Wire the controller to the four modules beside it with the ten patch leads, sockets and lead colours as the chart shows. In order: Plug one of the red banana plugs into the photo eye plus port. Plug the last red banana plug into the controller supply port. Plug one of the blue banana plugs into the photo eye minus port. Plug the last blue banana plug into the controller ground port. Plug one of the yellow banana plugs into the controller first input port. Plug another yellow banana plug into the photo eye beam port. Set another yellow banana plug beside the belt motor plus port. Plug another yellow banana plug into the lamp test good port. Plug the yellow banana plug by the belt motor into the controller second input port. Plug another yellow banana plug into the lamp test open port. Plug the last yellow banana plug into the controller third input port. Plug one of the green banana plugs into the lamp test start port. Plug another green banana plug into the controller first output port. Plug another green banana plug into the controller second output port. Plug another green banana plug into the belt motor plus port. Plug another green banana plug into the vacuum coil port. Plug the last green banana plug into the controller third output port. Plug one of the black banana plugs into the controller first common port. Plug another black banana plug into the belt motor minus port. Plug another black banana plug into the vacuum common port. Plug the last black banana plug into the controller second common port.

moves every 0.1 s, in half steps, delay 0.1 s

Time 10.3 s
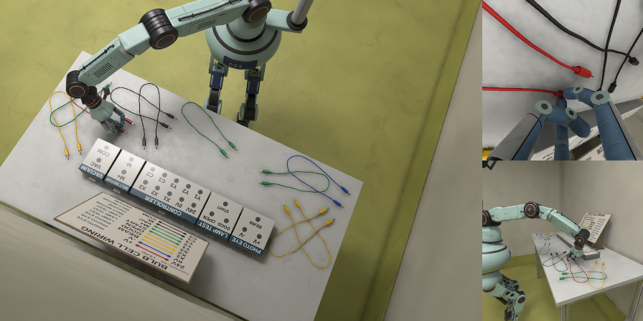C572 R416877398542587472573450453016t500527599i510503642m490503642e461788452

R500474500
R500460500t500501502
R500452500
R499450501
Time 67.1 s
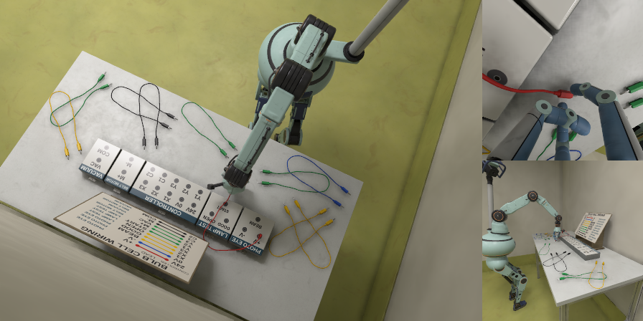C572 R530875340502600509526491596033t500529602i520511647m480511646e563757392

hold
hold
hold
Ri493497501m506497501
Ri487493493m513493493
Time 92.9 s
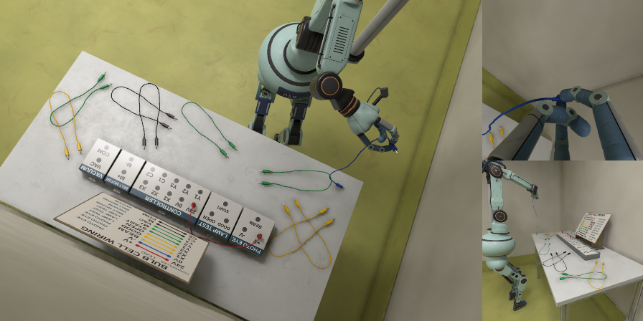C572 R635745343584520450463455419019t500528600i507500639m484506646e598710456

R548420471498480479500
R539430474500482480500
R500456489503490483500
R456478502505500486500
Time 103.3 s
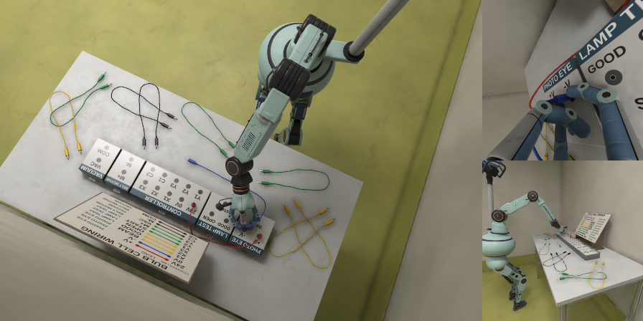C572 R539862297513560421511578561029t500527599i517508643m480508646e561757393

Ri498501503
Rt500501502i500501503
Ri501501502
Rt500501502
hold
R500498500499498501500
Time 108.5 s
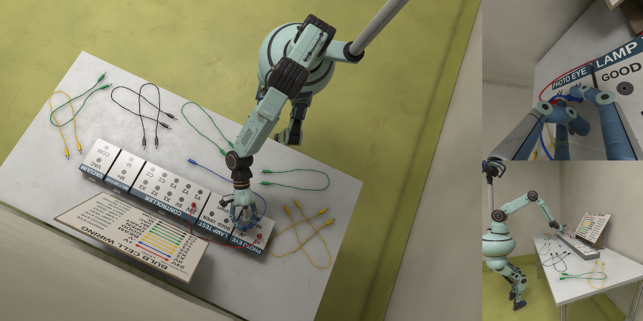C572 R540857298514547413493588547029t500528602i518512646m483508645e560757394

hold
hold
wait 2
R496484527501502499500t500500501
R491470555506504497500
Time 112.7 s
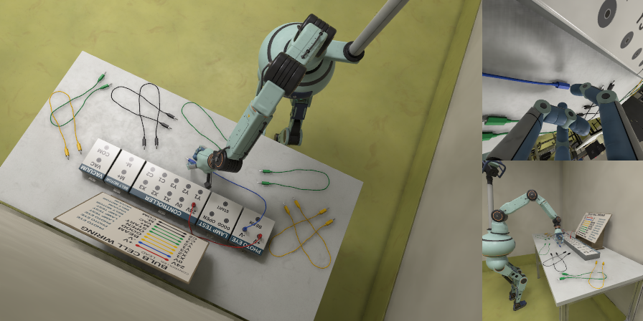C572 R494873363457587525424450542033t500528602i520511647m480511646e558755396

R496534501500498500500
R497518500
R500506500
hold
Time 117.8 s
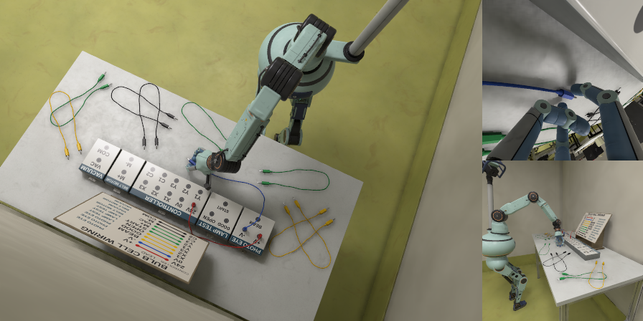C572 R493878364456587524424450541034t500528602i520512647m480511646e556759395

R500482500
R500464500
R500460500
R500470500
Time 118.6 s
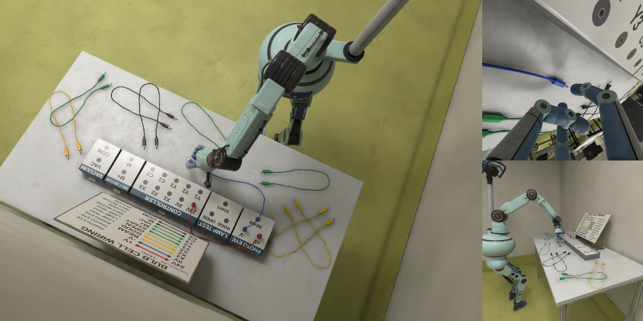C572 R493870364456587524424450541034t500528603i520512647m480511646e558754397

R501512493500512500500
R501522487500522500500
R500530489500524500500
R499532496500518500500
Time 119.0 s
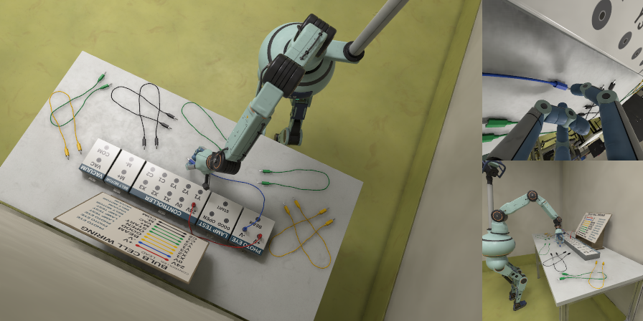C572 R493872362458587528427450547034t500528603i520512647m480511646e557758395

R500528500500510500500
R501522501
R500514500
R500506500
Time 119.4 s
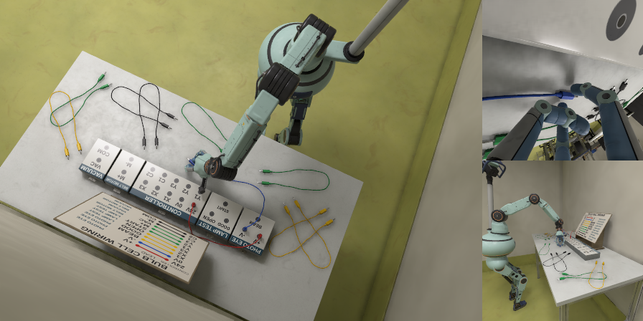C572 R493878362461587532432450553034t500528603i520512647m480511646e555764393

hold
Ri500499500
R500500500i501500500m507497501
Rm513493494
Ri494496501m513492494
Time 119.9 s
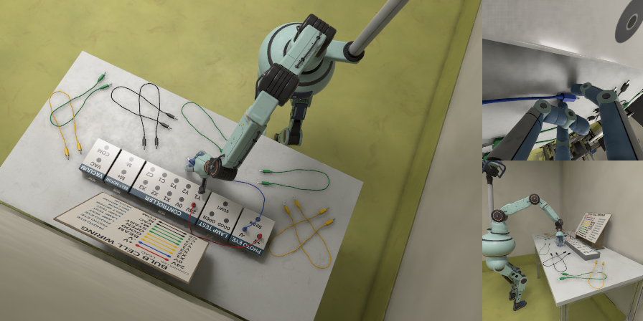C572 R493879362461587531432450553032t500528603i520512647m482511647e555764392

Ri487492494m501499500
Ri502501499m509495496
Ri494496500m512493491
Ri487493493m513493492
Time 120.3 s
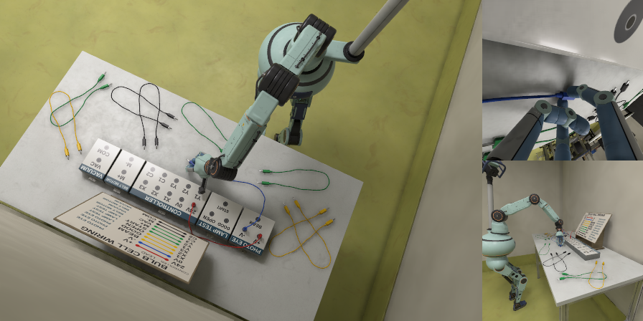C572 R493879362461587531432450553021t500528603i517509645m493504642e555764393

Ri486492492m512494491
Rt500500497m514498490
Ri490494493m516502491
Ri490495494m515504492
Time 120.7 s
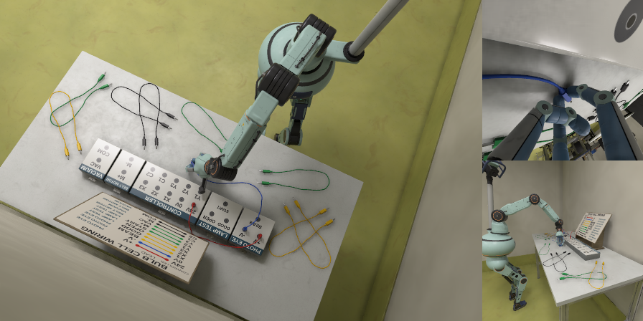C572 R493879362461587531432450553018t500528601i515508644m496496638e555764393

Rm512505494
Rt500500501i489492494m509506496
Ri496498497m505500499
Rt500500502i502500498m491506505
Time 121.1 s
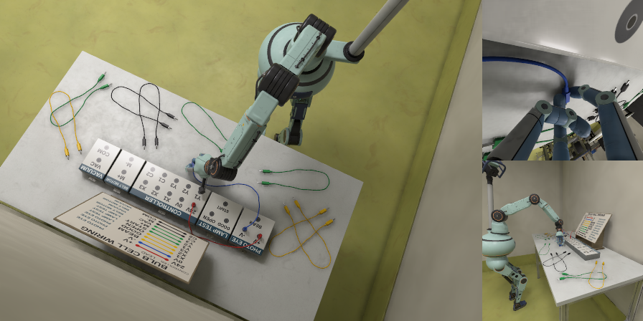C572 R493879362461587531432450553019t500528600i515511645m500495635e555764393

Rt500500501i507502499m490507506
Rt500500498i507502498
Rt500499497i506503501m490507505
Ri501500502m489508505
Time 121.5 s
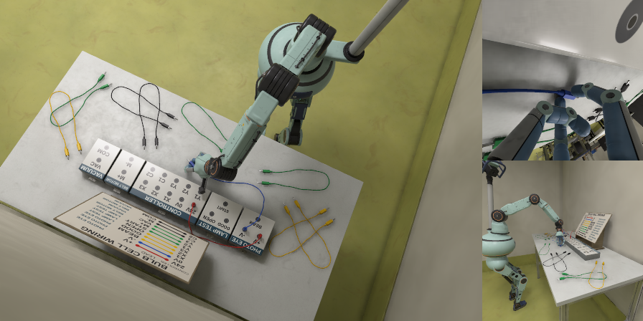C572 R493879362461587531432450553025t500528600i521513643m491501640e555764393

Ri498499503m489509505
Rm492507503
Rt500501501m495505502
Rt500501502i499499501m499502501
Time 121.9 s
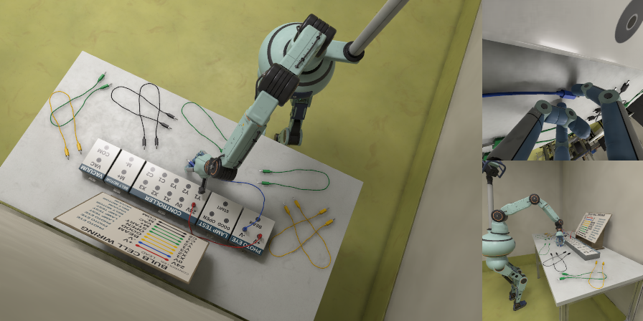C572 R493879362461587531432450553033t500527599i520512646m479510646e555764393

Rm501501501
Rt500500502
Rt500500502
hold
R500484500m501500500
R500464500
R500458500
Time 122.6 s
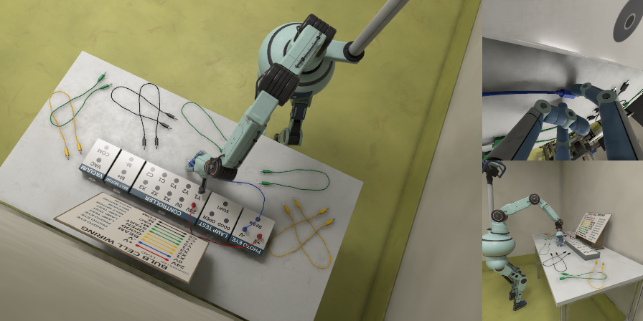C572 R493876362461587531432450553034t500528602i520512647m480512647e555762393

R500464500
R500480500
R499492499
hold
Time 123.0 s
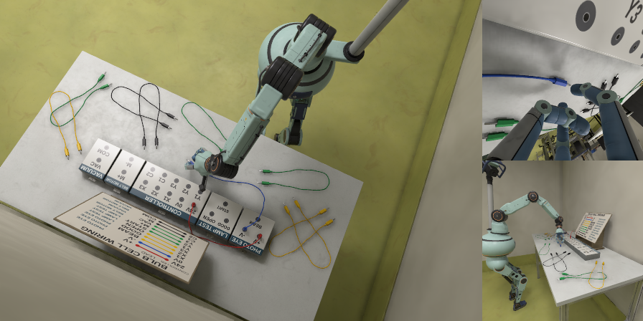C572 R494870362461587531432450553033t500528602i520512647m480512647e556759395

hold
R498522493500506500500
R498540484500510500500
R500542489
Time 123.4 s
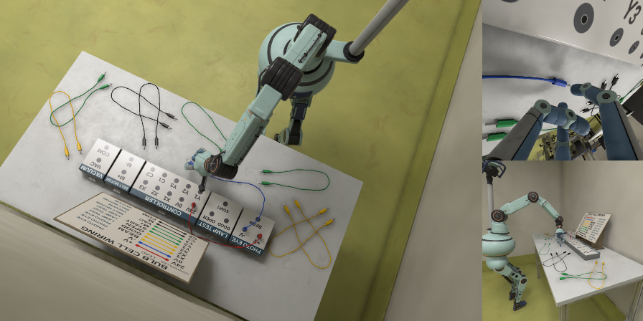C572 R493872361462587532433450555033t500528602i520512647m480512647e556761394

R500534497499502501500
R500520500
hold
R500500500500500500500
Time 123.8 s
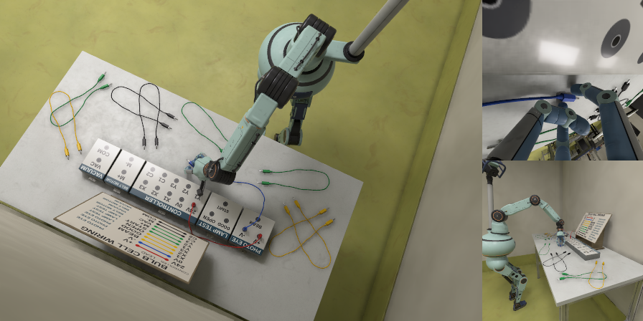C572 R493879360462587533435450557033t500528602i520512647m480512647e554767391

Ri500499500m500499500
Ri497497500m507495500
Ri500499500m513492494
Ri493495500m509494495
Ri487492493m505497499
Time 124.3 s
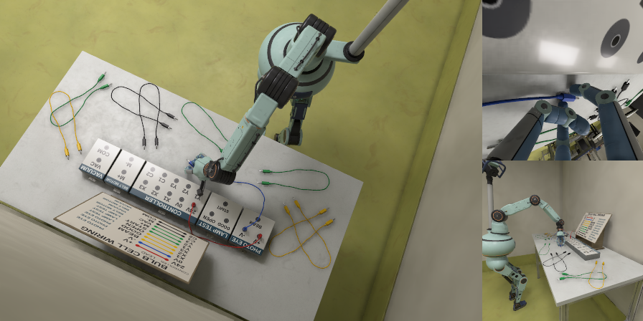C572 R493879360462587533435450557028t500528602i518510647m485509646e554767391

Ri501500500m511494494
Ri494496500m512493492
Ri487493492
Rm509497495
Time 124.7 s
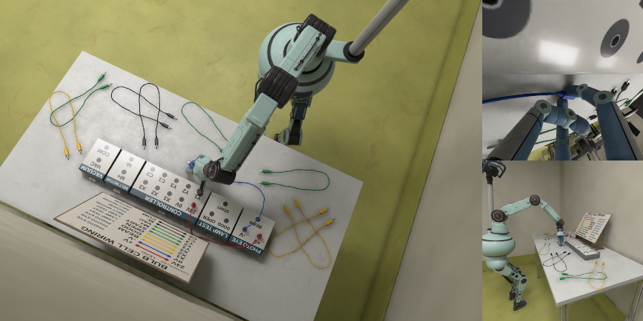C572 R493878360462587533435450557020t500528602i516508646m493503642e554766392

Rt500500498m509501497
Rt500500497i489495494m510503497
Ri490495494
Rm510504496
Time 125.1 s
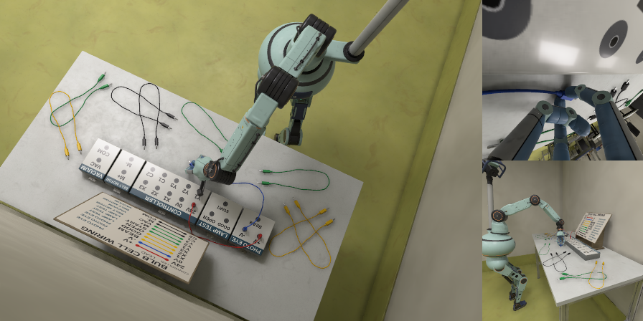C572 R493878360462587533435450557018t500528601i513506644m492500641e554766392

hold
hold
R500490500
R500474500
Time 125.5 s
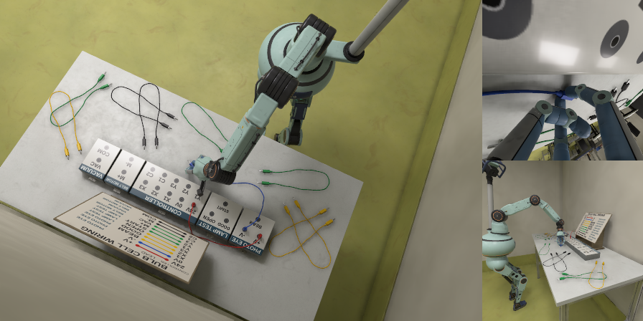C572 R493879360462587533435450557018t500528599i513506644m492500641e554767392

R499458501
R499450501
R499448499
R500452497
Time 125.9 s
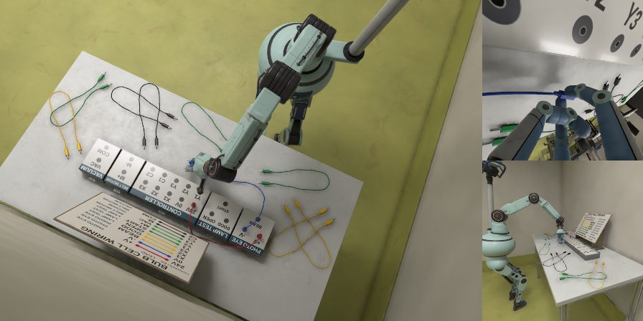C572 R493870360462587533434450557018t500528600i514504644m492502642e556761394

R500470500
hold
hold
hold
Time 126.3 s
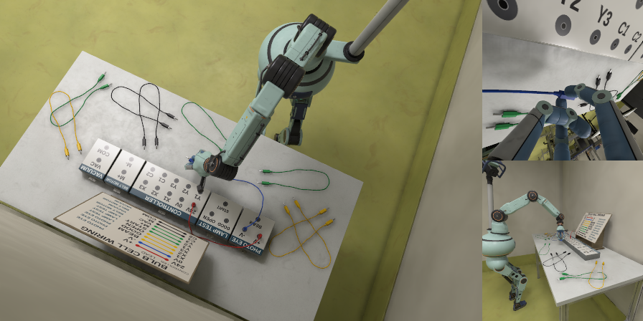C572 R493864360462587533434450557018t500528599i514504644m492502642e557757395

R513472490493504496500
R524442478483508492500
R531420474474512489500
R534414471472514486500
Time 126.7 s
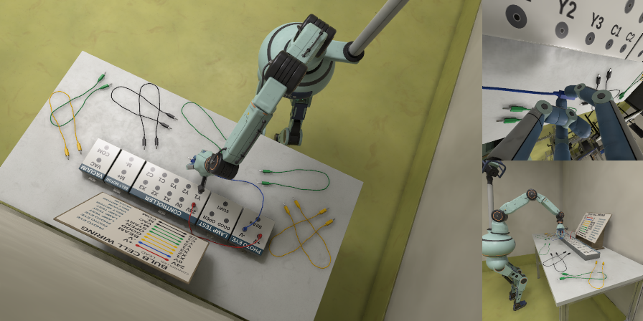C572 R496858357466590528435456562018t500528600i514504644m492502642e559752398

R534410468469514483500
R532412470469514483500
R532416473467516485500
R534418471467516485500
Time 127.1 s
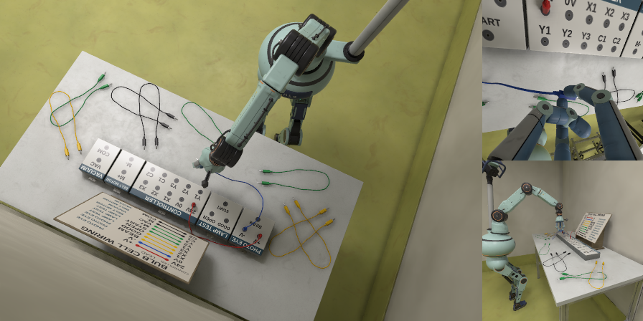C572 R504839350478597510438478576018t500528599i513503643m492504642e564739407

R534420471469514483500
R532420473469514483500t500500501
R531422474467514485500m509499495
R532426476467514485500t500500502i490499495
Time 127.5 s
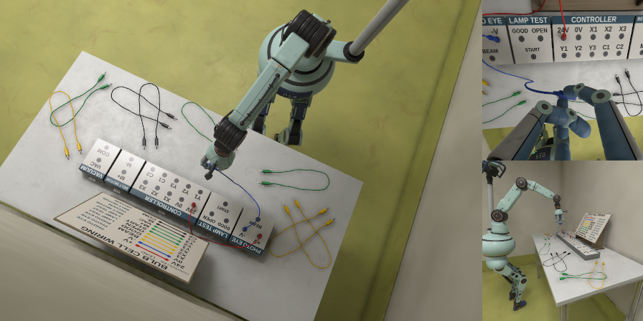C572 R511821344489599488446504584018t500528600i513502643m493504642e569730416

R535428476466514483500t500500502
R532438478467514485500
R524478493469514483500
R510526510469514483500
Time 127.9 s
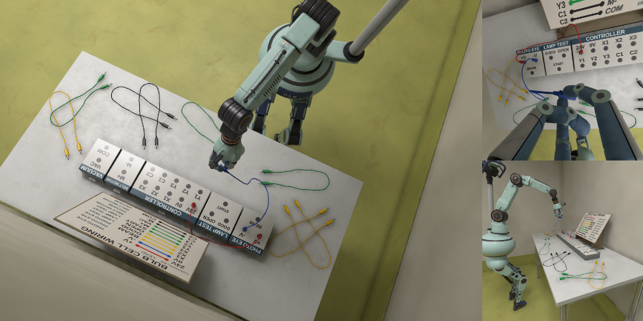C572 R519805338497593464457531585018t500528602i513502643m492504642e574723424

R492560523467514485500
R482574530467514485500
R474582533469514483500
R471584530467514485500
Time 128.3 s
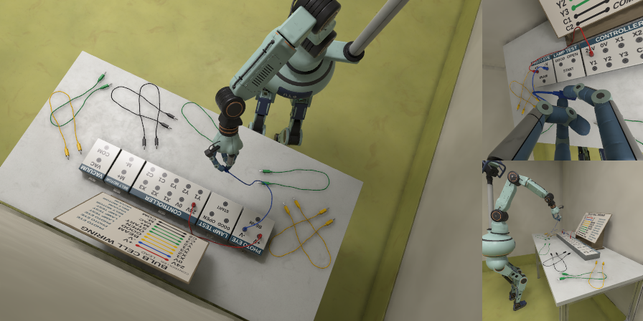C572 R519815341503582443471555578018t500528602i513502643m492504642e572721428

R465584527467514485500
R458580526467516485500
R447576520466516486500
R435570515466514486500
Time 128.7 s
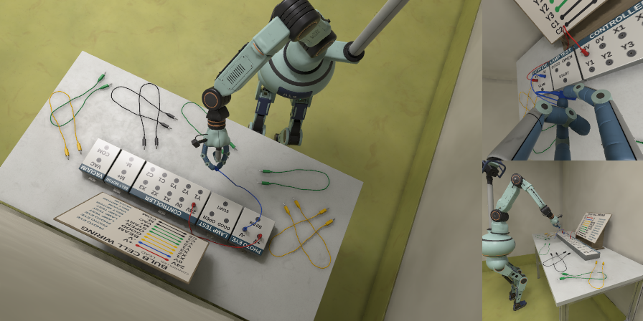C572 R511833347504565425487575565018t500528602i513502643m492504642e559729425

R419556502467514485500
R411544491469514486500
R422540480472514489500
R440538470476512490500
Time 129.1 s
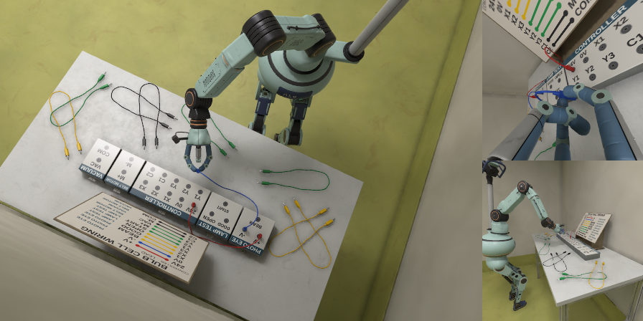C572 R494845347502545411502589545018t500528602i513502643m492504642e539746422

R468532461484508493500
R491526458
R501514473
hold
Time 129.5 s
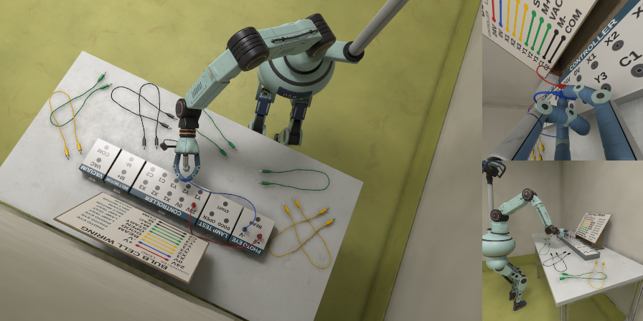C572 R485853339499534406509594534018t500528602i513502643m492504642e531760417

hold
R495502476499500499500
R488504452497502494500
R487508445498502493500
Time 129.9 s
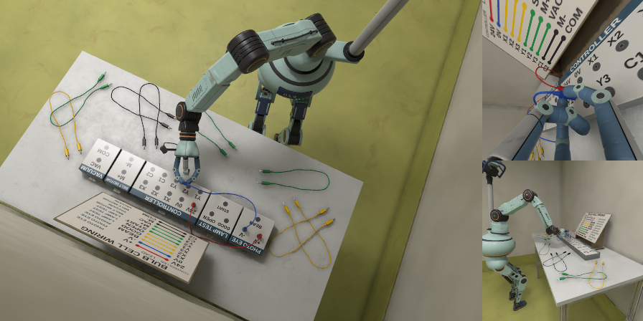C572 R485853337499534406509594533018t500528602i513502643m492504642e531761416

R488508452497502494500
R490510465497504494500
R494512475
R497506486
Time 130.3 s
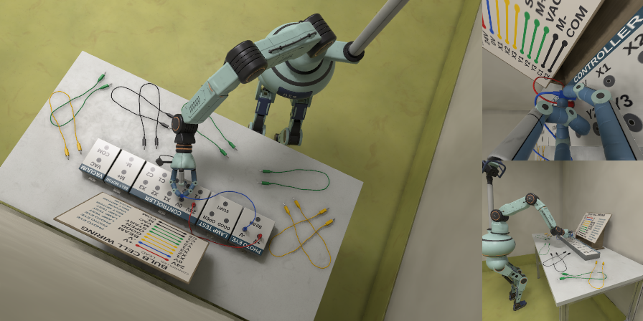C572 R482855326499532405515594532018t500528602i513502643m492504642e531767412

hold
hold
hold
R504510496
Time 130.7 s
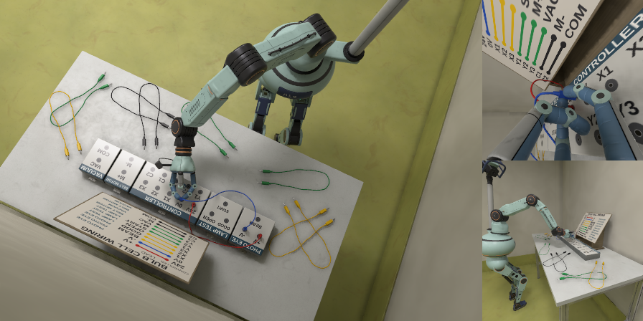C572 R482856324498532405515594531018t500528602i513502643m492504642e531769411

R507518493
R504518496
R501514499
R500510503
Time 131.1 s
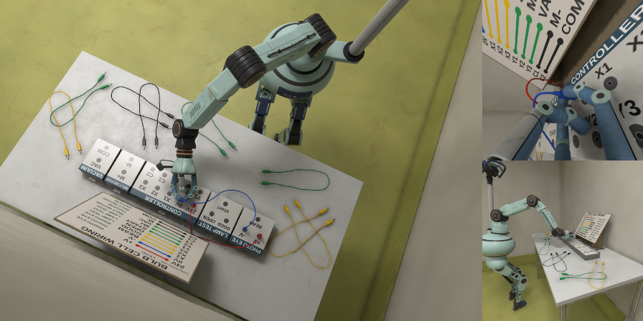C572 R483858323498532405515594531018t500528602i513502643m492504642e531771410

R502506507
R500510508
R500514508
hold
